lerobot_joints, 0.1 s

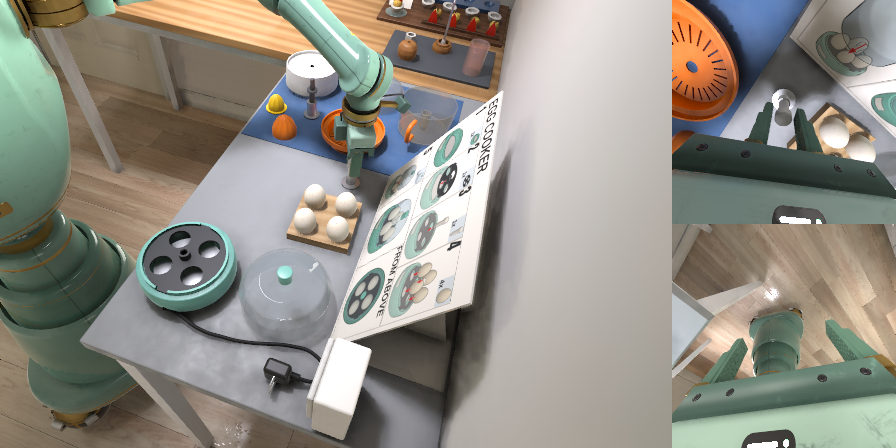R joints 106 38 -111 123 -118 88 -122, 385 -143 956, 0 0 -100, 0 -100 0, 110. L joints 97 78 -108 77 119 -87 78, 427 584 917, -1 1 -100, 81 -58 -1, 30. Torso joints 336. Base. Camera 850 106 1517, -43 45 -78, 66 74 7
{"right_j1.pos": 106.0, "right_j2.pos": 38.4, "right_j3.pos": -110.6, "right_j4.pos": 122.6, "right_j5.pos": -117.6, "right_j6.pos": 87.6, "right_j7.pos": -122.4, "right_grip.pos": 100, "left_j1.pos": 97.4, "left_j2.pos": 78.4, "left_j3.pos": -107.8, "left_j4.pos": 76.8, "left_j5.pos": 119.2, "left_j6.pos": -87.4, "left_j7.pos": 77.8, "left_grip.pos": 27, "t1.pos": 336.3, "forward.pos": 0.0, "left.pos": 0.0, "turn_left.pos": 0.0}

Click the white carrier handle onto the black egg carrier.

{"right_j1.pos": 106.0, "right_j2.pos": 38.4, "right_j3.pos": -110.6, "right_j4.pos": 122.5, "right_j5.pos": -117.6, "right_j6.pos": 87.6, "right_j7.pos": -122.5, "right_grip.pos": 100, "left_j1.pos": 97.3, "left_j2.pos": 78.2, "left_j3.pos": -107.8, "left_j4.pos": 76.5, "left_j5.pos": 119.3, "left_j6.pos": -87.5, "left_j7.pos": 77.7, "left_grip.pos": 0, "t1.pos": 336.3, "forward.pos": 0.2, "left.pos": 0.0, "turn_left.pos": 0.0}
